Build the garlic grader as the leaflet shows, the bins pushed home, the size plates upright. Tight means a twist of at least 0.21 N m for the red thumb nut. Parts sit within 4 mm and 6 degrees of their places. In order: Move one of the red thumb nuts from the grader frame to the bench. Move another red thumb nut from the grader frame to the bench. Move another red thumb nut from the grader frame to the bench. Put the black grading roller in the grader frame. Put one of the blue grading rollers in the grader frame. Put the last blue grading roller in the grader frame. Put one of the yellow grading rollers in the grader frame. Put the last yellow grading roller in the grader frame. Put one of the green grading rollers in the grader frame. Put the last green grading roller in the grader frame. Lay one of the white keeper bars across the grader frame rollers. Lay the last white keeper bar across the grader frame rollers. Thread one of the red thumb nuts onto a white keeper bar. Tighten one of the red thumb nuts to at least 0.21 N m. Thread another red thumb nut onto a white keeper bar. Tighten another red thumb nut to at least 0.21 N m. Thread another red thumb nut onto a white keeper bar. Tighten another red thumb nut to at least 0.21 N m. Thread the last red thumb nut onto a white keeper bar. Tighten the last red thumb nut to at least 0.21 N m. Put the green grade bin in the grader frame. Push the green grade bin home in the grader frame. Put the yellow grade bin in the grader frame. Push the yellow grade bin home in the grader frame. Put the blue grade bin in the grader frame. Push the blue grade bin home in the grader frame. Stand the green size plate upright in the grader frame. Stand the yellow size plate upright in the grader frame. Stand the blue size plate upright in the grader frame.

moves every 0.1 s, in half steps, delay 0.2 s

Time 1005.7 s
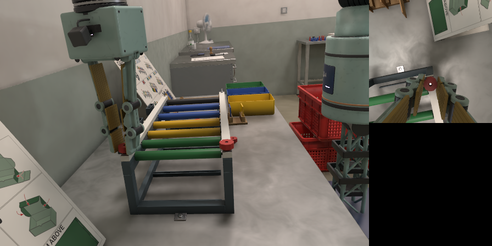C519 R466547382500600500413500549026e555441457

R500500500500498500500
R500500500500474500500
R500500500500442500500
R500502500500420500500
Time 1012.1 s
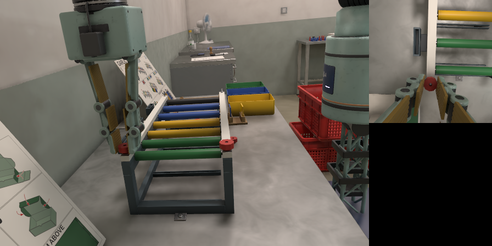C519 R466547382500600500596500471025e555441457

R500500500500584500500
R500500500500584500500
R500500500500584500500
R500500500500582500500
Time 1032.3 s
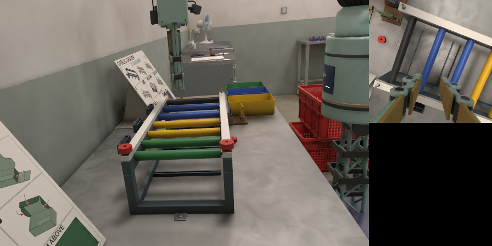C519 R493537471499600498517498401039e568369506

R531528608503448498500
R529538602505450497500
R528546597504452499500
R525562589504456499500
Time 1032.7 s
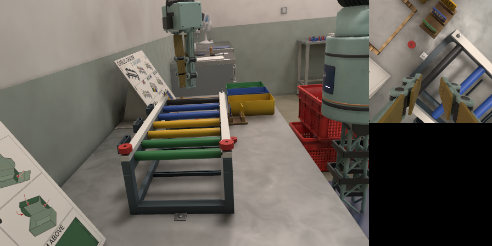C519 R500542494499600498553499415039e568364518

R523576579504462499500
R518584561503472498500
R511584541502482499500
R506572523503490501500
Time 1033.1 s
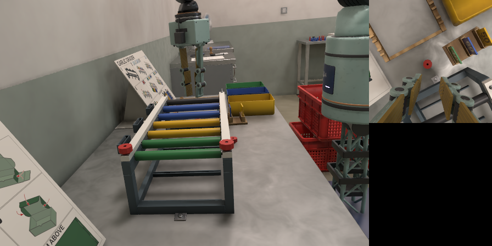C519 R505556512500600499576499435039e562367527

R504556509503494501500
R502532503
R500512500
hold
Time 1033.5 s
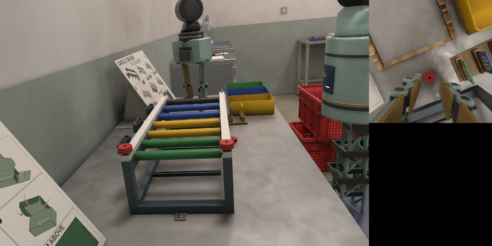C519 R506570516501600499581499441039e553377528

R500500500
hold
hold
R499514498
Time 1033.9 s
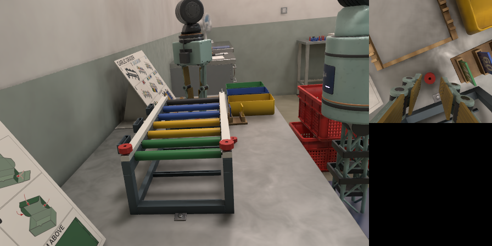C519 R506571516500600500581500441039e552378528

R497528499
R497540499
R500538500
R500532500
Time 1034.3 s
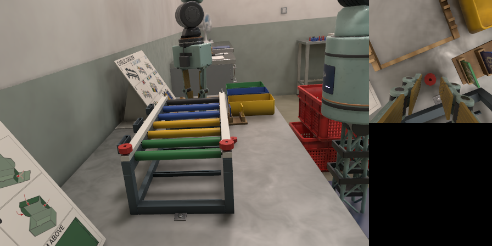C519 R506575516500600500581500441039e550380527

R500524500
R500516500
R500510500
hold
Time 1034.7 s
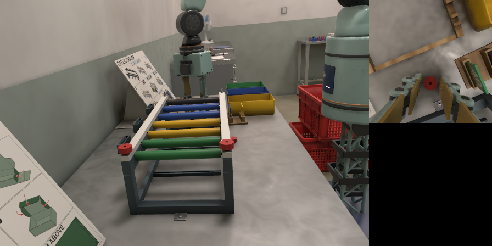C519 R506581516500600500581500441039e547386526

hold
R500500500500500500461
R500500500
hold
hold
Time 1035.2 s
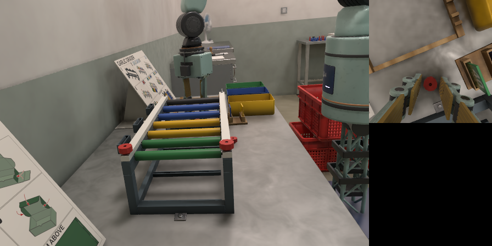C519 R506582516500600500581500441039e546387526

hold
hold
R500476500
R497452499500498500500
